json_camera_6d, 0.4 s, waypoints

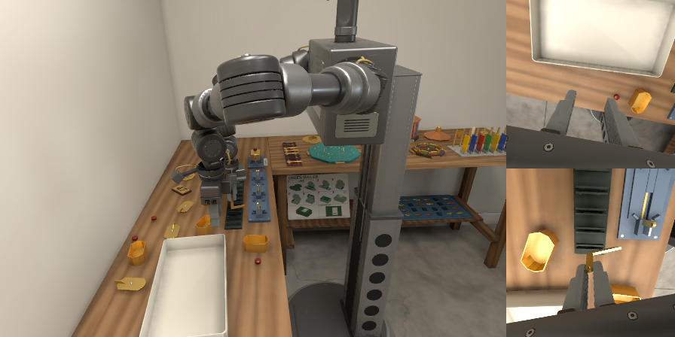R -81 109 1226, 3 90 43, 96 -15 23, 9. L -97 128 844, 4 90 44, 1 -44 90, 40. Base. Camera 762, -4 -90 -43
{"right": {"position": [-0.081, 0.109, 1.226], "rotation": [-0.266, -0.410, 0.872, 0.963, -0.146, 0.226], "gripper": 0.009}, "left": {"position": [-0.097, 0.128, 0.844], "rotation": [-0.999, 0.030, 0.025, 0.010, -0.436, 0.900], "gripper": 0.040}, "base": [0.000, 0.000, 0.000]}

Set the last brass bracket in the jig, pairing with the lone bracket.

{"right": {"position": [-0.022, 0.093, 1.250], "rotation": [-0.813, -0.221, 0.538, 0.580, -0.375, 0.723], "gripper": 0.000}, "left": {"position": [-0.097, 0.128, 0.844], "rotation": [-0.999, 0.030, 0.025, 0.010, -0.436, 0.900], "gripper": 0.040}, "base": [0.000, 0.000, 0.000]}
